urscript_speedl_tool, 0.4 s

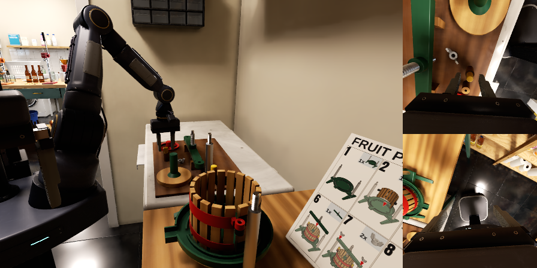R -218 157 190, 0 100 0, -76 0 -65, 110. L -142 366 877, 0 100 0, -94 0 -35, 42. Base. Camera 436, 0 33 94, 100 -1 0

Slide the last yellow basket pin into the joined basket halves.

speedl(in_tool([0.000, 0.000, 0.000, 0.00, 0.00, 0.00]), a=5) # right
rq_move(0) # right
speedl(in_tool([-0.001, -0.002, 0.012, -0.01, 0.00, 0.00]), a=5) # left
rq_move(250) # left
set_base([0.000, 0.000, 0.000])
